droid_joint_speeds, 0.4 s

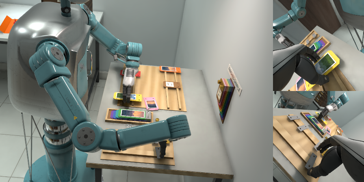R joints 53 42 -25 76 89 -103 -80, 496 -312 43, 0 1 -100, -15 99 1, 65, tips 15 7 125, 21 87 125, 4 87 125. L joints 45 26 -52 124 62 -82 -16, 342 15 31, 0 -1 -100, -1 100 -1, 55, tips 15 -11 125, 21 -81 126, 4 -81 126. Torso joints 271. Base. Camera 390 -1080 808, 0 83 -56, 100 5 7

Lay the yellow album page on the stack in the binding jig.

[0.00, 0.00, 0.00, 0.00, 0.00, 0.00, 0.00, 0.32, 0.000, 0.000, 0.000, 0.000, 0.000, 0.000, 0.000, 0.000, 0.000, 0.38, -0.52, -0.09, -0.40, -0.02, -0.16, 0.19, 0.59, 0.000, -0.001, -0.002, 0.000, 0.000, 0.000, 0.000, 0.000, 0.000, 0.000, 0.000, 0.000, 0.000]
